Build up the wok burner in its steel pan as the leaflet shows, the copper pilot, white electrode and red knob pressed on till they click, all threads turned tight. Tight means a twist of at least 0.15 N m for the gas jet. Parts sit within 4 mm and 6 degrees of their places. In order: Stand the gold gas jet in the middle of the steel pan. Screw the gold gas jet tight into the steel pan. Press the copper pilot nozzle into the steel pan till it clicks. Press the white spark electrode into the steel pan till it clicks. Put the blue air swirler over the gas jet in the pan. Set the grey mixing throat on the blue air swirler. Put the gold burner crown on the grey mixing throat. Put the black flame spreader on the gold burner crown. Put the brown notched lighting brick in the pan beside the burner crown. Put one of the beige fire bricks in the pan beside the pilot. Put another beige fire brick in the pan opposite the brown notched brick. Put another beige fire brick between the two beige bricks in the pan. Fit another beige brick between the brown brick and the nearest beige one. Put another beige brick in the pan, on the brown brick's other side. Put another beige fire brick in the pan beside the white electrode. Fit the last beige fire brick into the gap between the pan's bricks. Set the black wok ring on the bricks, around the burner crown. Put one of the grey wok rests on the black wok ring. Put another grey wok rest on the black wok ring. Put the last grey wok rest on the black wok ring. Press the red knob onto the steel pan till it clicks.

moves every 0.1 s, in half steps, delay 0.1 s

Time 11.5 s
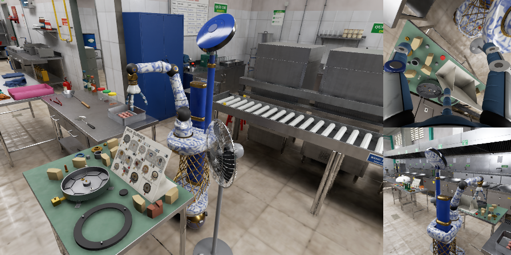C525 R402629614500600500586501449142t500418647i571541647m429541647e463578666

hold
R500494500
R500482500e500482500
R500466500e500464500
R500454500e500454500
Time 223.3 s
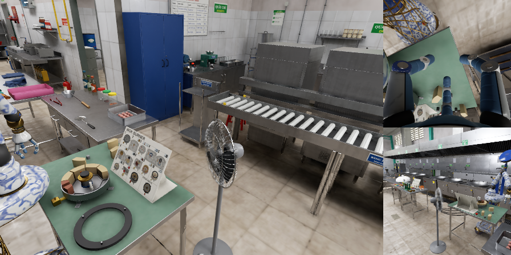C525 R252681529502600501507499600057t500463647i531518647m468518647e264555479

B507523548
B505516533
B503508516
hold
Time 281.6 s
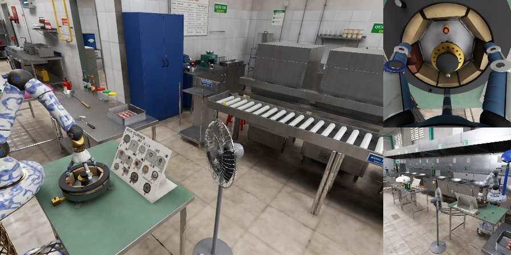C525 R358685492500600500597500525142t500418647i571541646m428541647e306559496

R496476503
R498484500
R500494500
hold
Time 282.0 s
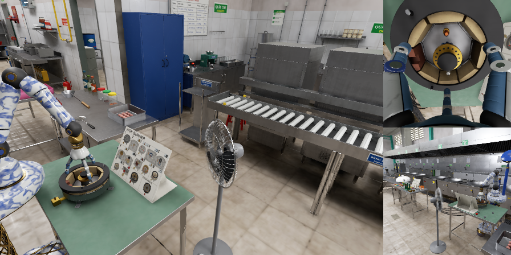C525 R356681493500600500597500525142t500418647i571541646m428541647e303557494

hold
hold
R501488504
R502478512t500503500i497498500m503498500
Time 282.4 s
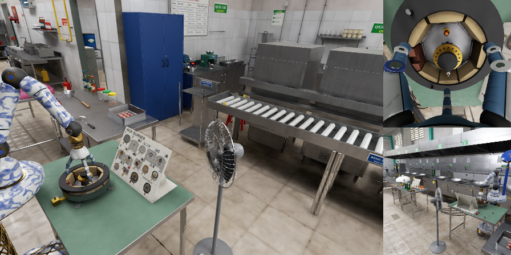C525 R357681493500600500597500525142t500418647i571541646m428541647e303557494

R503482534502500500500t500508500i492495500m508495500
R506494556504500499500t500512500i489494500m510494500
R509500567t500510500i489494500m509495500
R510500571504500499500t500507500i489494500m509495500
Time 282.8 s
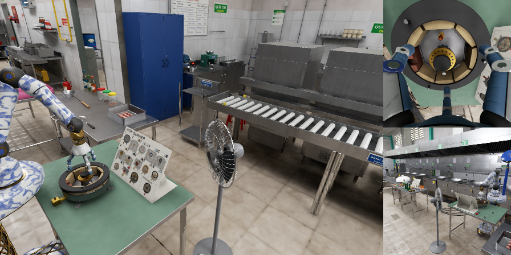C525 R357678500500600501597500525130t500427647i563536647m437536647e300557495

R508498572t500505500i489494500m509495500
R508498572504500499500t500505499i489494500m509495499
R509500569504500499500t500506499i489494500m509495499e496518533
R509500569t500508500i489494500m510494500e496520533
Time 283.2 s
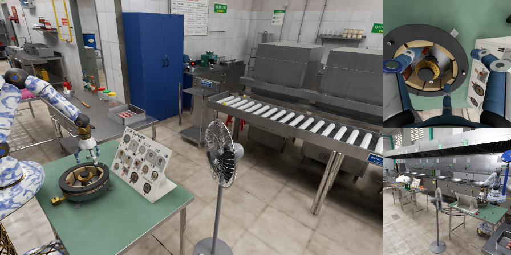C525 R359678515500600503597499525105t500436647i549528647m448530647e300560502

R510500571504500499500t500509500i490494500m511494500e498520529
R508500572506498499500t500509500i490494500m511494500e500520526
R508498572t500509500i490494500m510494500
R510498571504500499500t500508500i490494500m510494500
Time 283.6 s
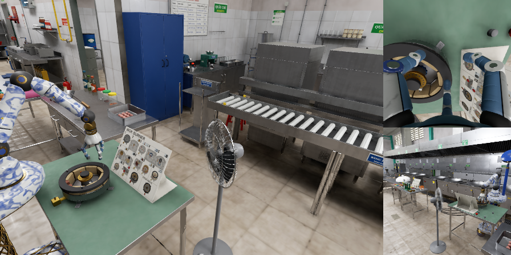C525 R361678530500600505597499525079t500446646i537521647m460523646e299565508

R508500572504500499500t500510500i490494500m510494500
R509500569506500499500t500512500i496497500m510494500
R507500570t500512500i496498500m504498500
R510500571504500499500t500512500m504498500
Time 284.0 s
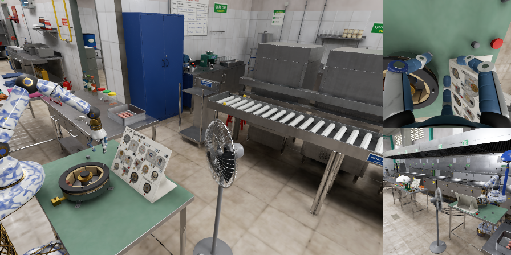C525 R362678545500600507597498525053t500459647i526515647m472516647e300570514

R508498572504500499500t500503500i495497499m505497499
R509498569506500499500t500511496i483490493m518489493
R508500572t500504500i501500500m501499500
R510500571504500499500t500508498i494496497m507496497
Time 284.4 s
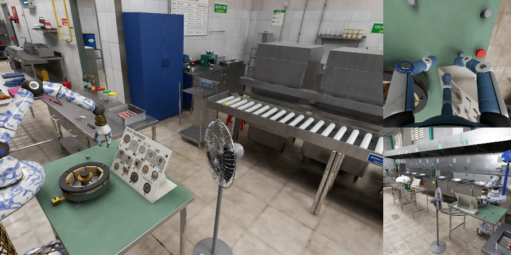C525 R364678560500600509597497525034t500470646i519511645m481511645e301576520

R510500571504500497500t500499502i508505503m492505503
R509498569506500497500
R508500572506500499500
R508502572e514546526
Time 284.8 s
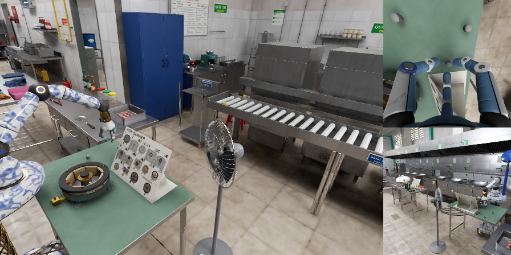C525 R366678575501599511597496525034t500474646i521512646m479512645e304583525

R509510569504500499500e516552526
R507518568506500499500
R508532559
R507546550
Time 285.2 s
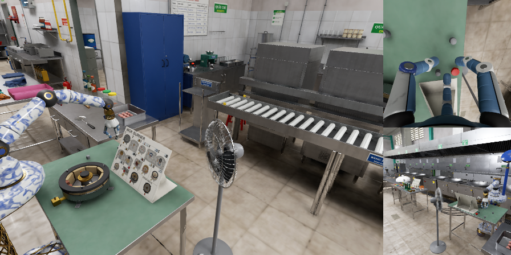C525 R367679588501599513597496525038t500473647i523513646m477514646e308594531

R505558538
R503564524504500499500
R502554514
R503536506
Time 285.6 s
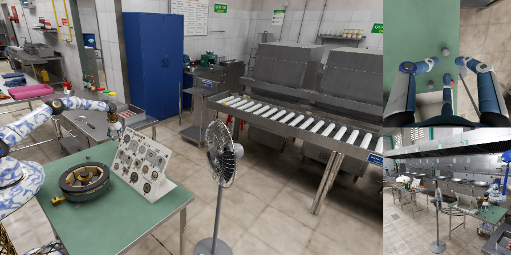C525 R368691598500599515597496525038t500473647i523514646m477514646e312607534

R502518500
hold
R500500500
hold
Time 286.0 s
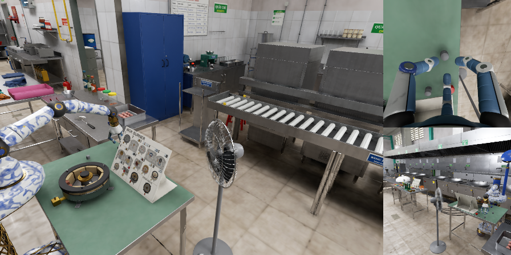C525 R368696599501599516597495525038t500473647i523514646m477514646e313609534

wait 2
R494510501
R490524501
R492542503
R497552505
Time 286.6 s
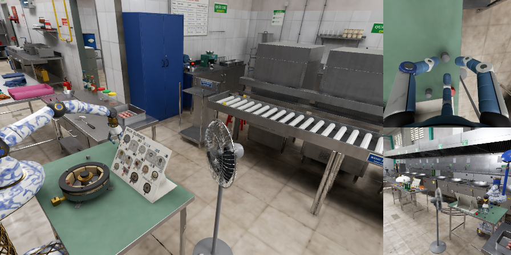C525 R367699599501599516597495525038t500473647i523514646m477514646e313610535

R499546504
R500530502t500503500i498499500m502499500
R500514502t500505500i496498500m504498500
R500506500t500505500
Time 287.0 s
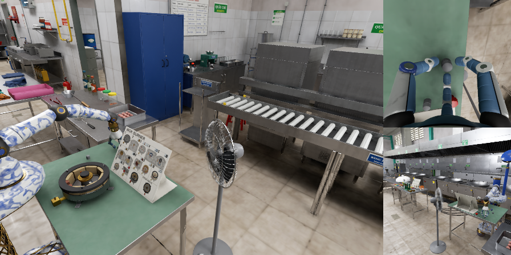C525 R367708600501599516597495525037t500474647i523513646m477513646e314616536

Rt500505500i496498500m504498500
Rt500505500i496497500m504498500
Rt500505500i496497500m504498500
R500500500t500505500i496497500m504498500
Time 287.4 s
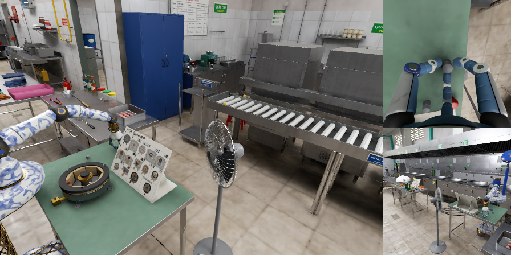C525 R367709600501599516597495525026t500480647i518511646m482511646e314617536

Rt500503500i496498500m499500500
Rt500502499i499499499m501499499
Rt500505497i494497497m507495497
Rt500508496i490494495m511493495
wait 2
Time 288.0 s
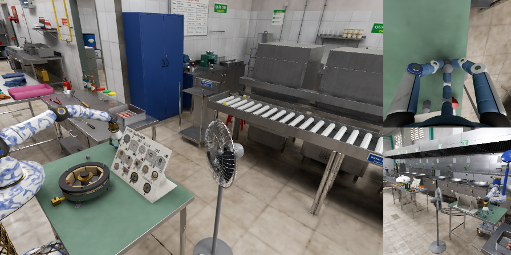C525 R367709600501599516597495525019t500484646i515509646m484510646e314617536

R499486494m509495496
R496474486500496498500
R485468462498488498500t500508496i491495495m510494495e471440496
R475468433498480500500e464418489
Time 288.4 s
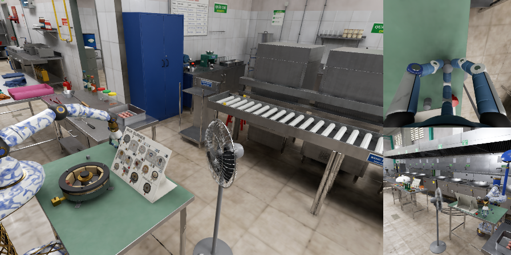C525 R367706599501599516597495525019t500484646i515508646m484510646e313613535

R466466412498476500500t500509496i489494494m511493494
R462464400496472501500t500510496i488493494m513493494
R458462397496468501500t500510495i488493493m513492493
R460462396496468501500
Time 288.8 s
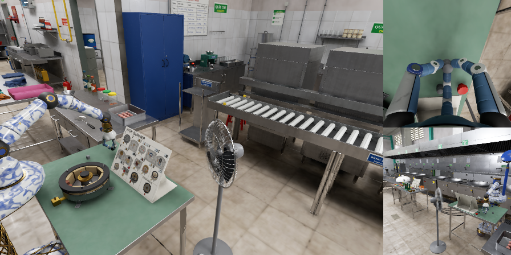C525 R360699582499599515591494541018t500484646i515508646m484510646e306594531

R460462396496470501500
R460462396496470501500
R460462396496468503500
R460462396496468503500
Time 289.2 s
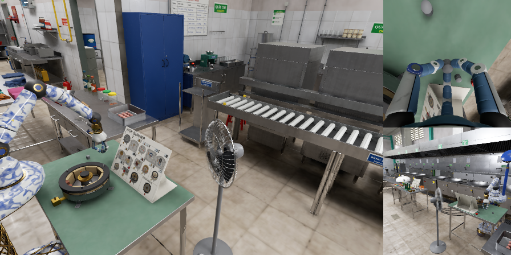C525 R352692561497599514579494560018t500484646i514508646m484509646e303575519

R462464398496470503500e483440436
R459464394498470502500e481444432
R461462394498468502500
R462462396498468502500
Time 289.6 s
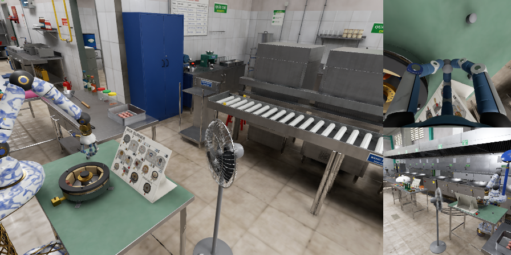C525 R343684539493599513564495577018t500484646i514508646m484509646e299562504

R462464396498470502500
R460464398498470502500
R460464398498470502500
R462466402498470502500
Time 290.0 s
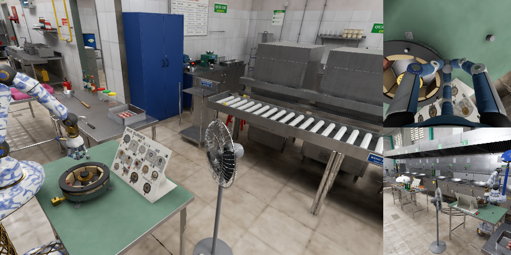C525 R335676518490599511546494589018t500484646i514508646m484509646e295552486

R469472419498474502500
R478484440498482502500
R489502467498490500500
R496516486
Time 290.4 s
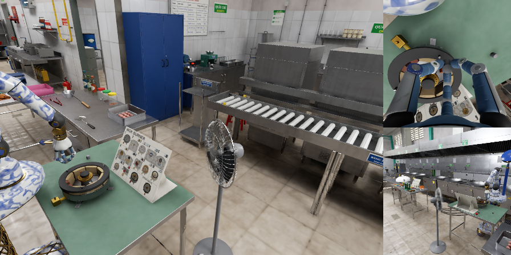C525 R328670501487599510529494596018t500484646i514508646m484509646e289547469

R502514498
hold
R500500498
hold
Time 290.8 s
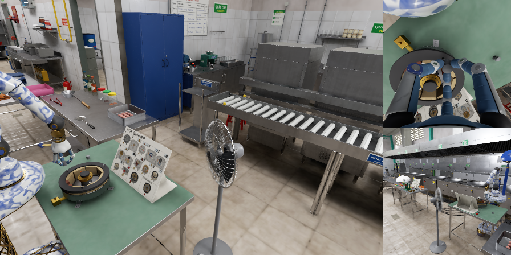C525 R328673499487599509527495596018t500484646i514508646m484509646e290547470

hold
hold
R504514497496500499500
R505528495494500497500
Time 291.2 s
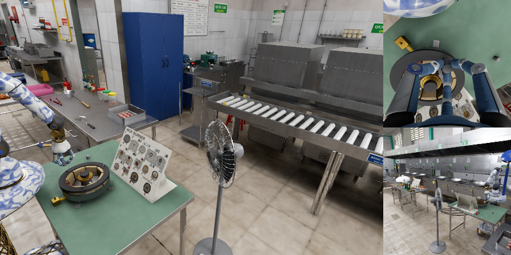C525 R328673499487599509527495596018t500484646i514508646m484509646e290547470

R506532497495500497500
R504526497497500496500
R502518498
R504512501
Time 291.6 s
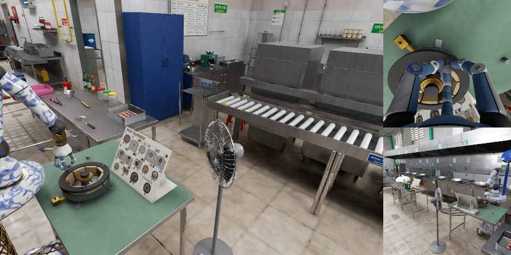C525 R329679498490599505527498596018t500484646i514508646m484509646e294549477

R504508501
R504506501
R500506500
R498508498
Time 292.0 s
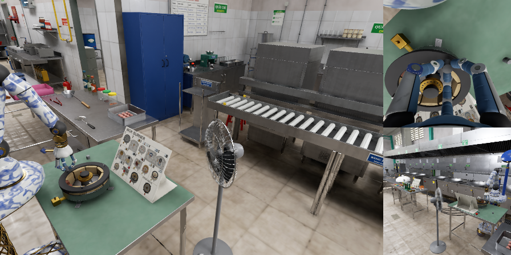C525 R330681498490599505527498596018t500484646i514508646m484509646e295550480

R498512498
R500514500
hold
R500502498
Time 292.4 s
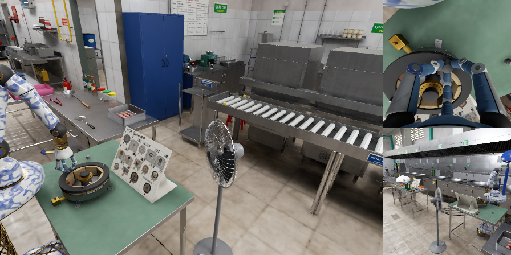C525 R330684498490599505527498596018t500484646i515508646m484510646e297551482

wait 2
R500500500t500507497i491495496m510493495
R500498500t500502499i497498499m504498499
Rt500499500i501500500m499500500
Rt500499500i501501500m499501500
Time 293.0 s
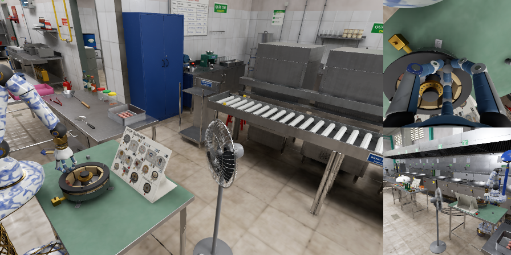C525 R330684498490599506527497596019t500484646i515508646m484510646e297551482

Rt500499500i501501500m499501500
Rt500498500i502501500m498501500
Rt500497500i503502500m497502500
hold
Rt500497500m499500500
R500494500t500497500i501501500
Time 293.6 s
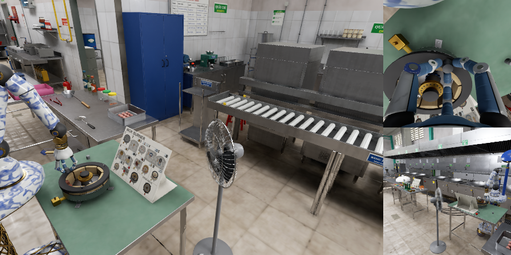C525 R330684498490599505527497596028t500480646i519511646m480512647e297551482

R501478504i501501500m500499500
R498464516
R497468549500500498500t500499500
R495480583497500496500t500496500i504502500m496502500
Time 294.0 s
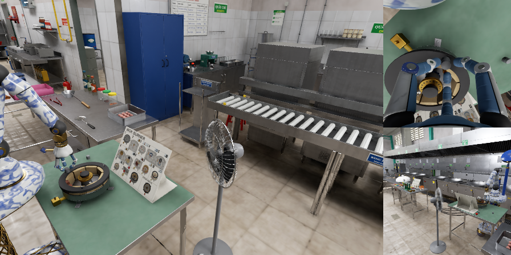C525 R329680500490599506527497596031t500477646i520512646m480512647e294549478

R495492612497500496500e485512554
R493496626497500494500
R492498632497500494500
R492500632499500494500
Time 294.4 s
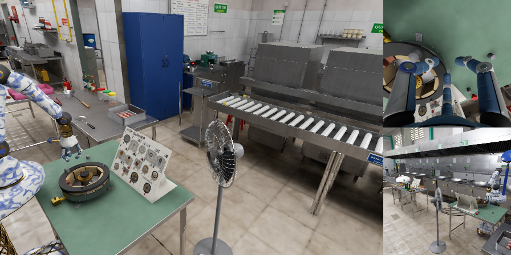C525 R328677520493600503527499596038t500473646i523514646m477513647e291552488

R494500632499500496500
R493504630499500496500
R493520626499500494500
R493542614501500494500
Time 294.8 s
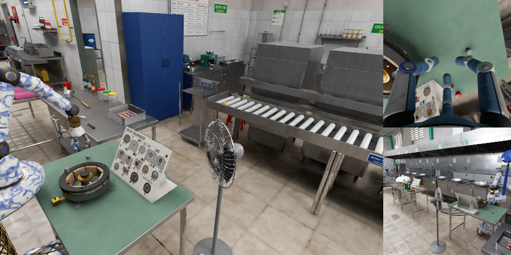C525 R327677548497600500527501596039t500473646i524514646m476514647e288559504

R495570581
R499584551502500498500e505560564
R501572524e506546546
R501546506e507524523
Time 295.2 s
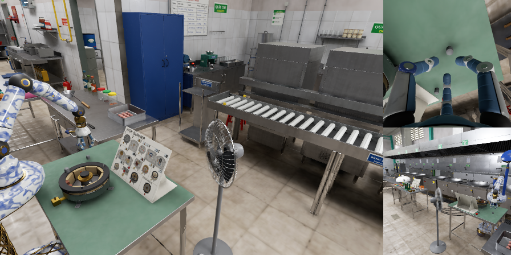C525 R325690566500600499527501596039t500473646i524514646m476514647e288572520

R502520498e505508507
R502506498
hold
hold
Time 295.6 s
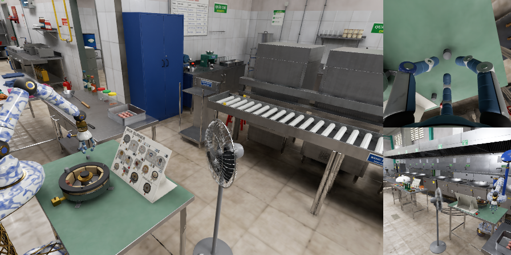C525 R325696567500600500527500596039t500473646i524514646m476514647e288575523

hold
R498512500
R494526499
R494542499
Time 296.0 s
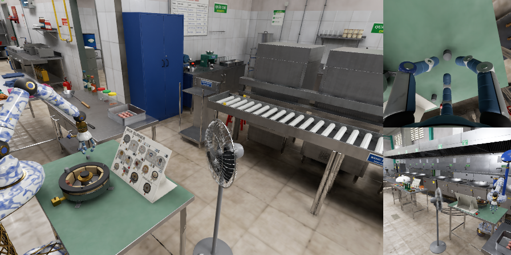C525 R325698567500600500527500596039t500473646i524514646m476514647e289576523

R496550499
R498544500
R500530500t500502500i498499500m502499500
R500516500t500505500i496498500m504498500
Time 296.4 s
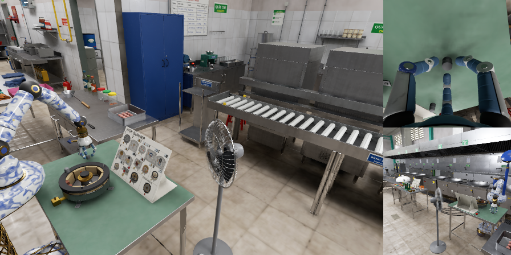C525 R324707567500600500527500596039t500473646i524514646m476514647e290581527

R500506500m504498500
Rt500505500i496498500m504498500
R500500498t500505500i496498500m504497500
Rt500505500i496498500m504497500
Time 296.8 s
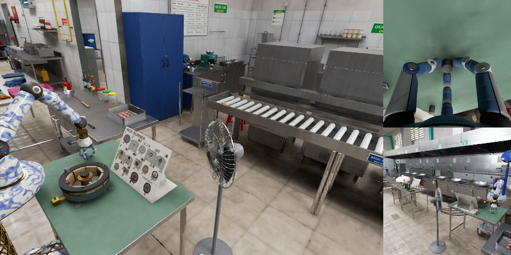C525 R324709567500600500527500596028t500479646i520512646m481511647e291582528

Rt500505500i496498500m504497500
Rt500505500i496498500m505498500
Rt500499500i496497500m501500500
Rt500504498i496497498m505497497
Rt500508496i491494495m510494494
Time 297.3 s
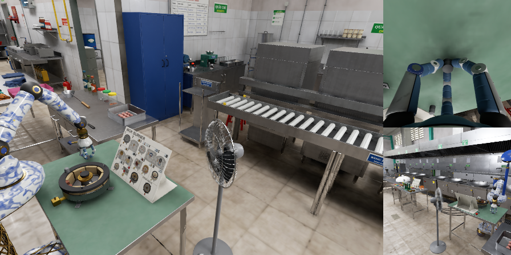C525 R324709566500600500527500596021t500483647i516510647m484509647e291582528

hold
hold
R500480500
R502456498
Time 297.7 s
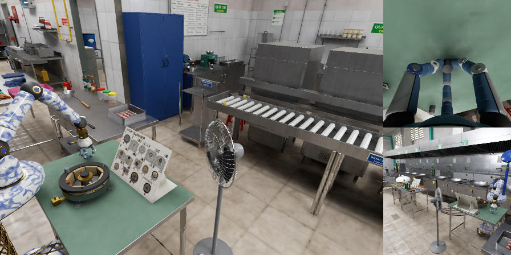C525 R324708566500600500527500596019t500483646i515509646m484509646e291582528

R503420492
R507394481
R513384464t500509496i490495494m510494495
R519390447t500510495i488494493m512493494
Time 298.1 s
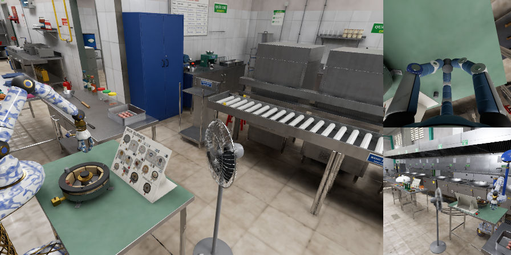C525 R325694565500600500527500596019t500483646i515509646m485509646e288572520

R528408426t500511495i487493493m513492493e494440424
R536424406e499446421
R540448394e508456424
R545468387e515464429
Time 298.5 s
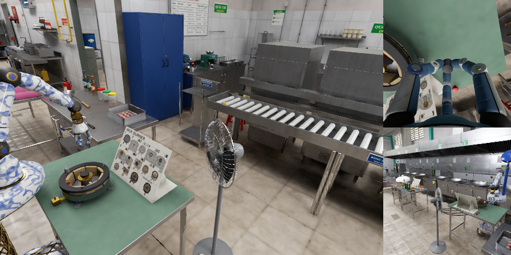C525 R332672548500600501527499596018t500484646i515509646m484508646e287559504

R547484383e518472439
R546494379e517478445
R546498379
R548500378
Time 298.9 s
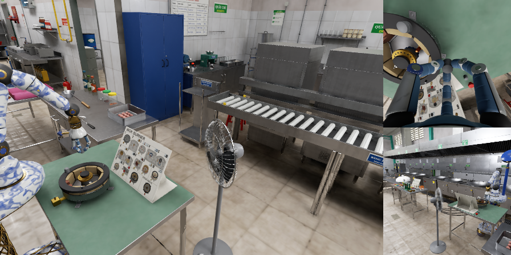C525 R341669523500600501527499596018t500484646i515509646m484508646e291552490

R548500378
R546500381
R546500381
R546500379
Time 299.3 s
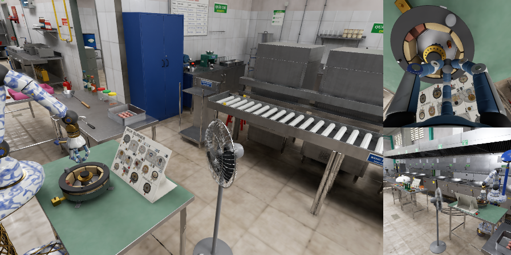C525 R351669499500600501527499596018t500484646i515509646m484508646e295550481

R546500379
R545500383
R539500402
R532504423
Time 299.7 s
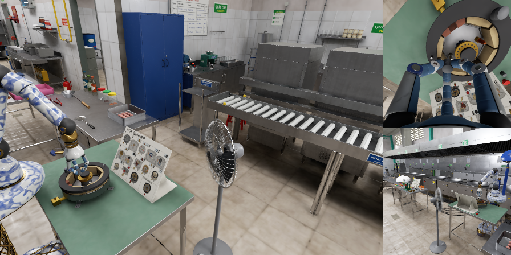C525 R360669477500600501527499596018t500484646i515509646m484508646e301550476

R518514455
R507522479i488492493
R501516496
hold
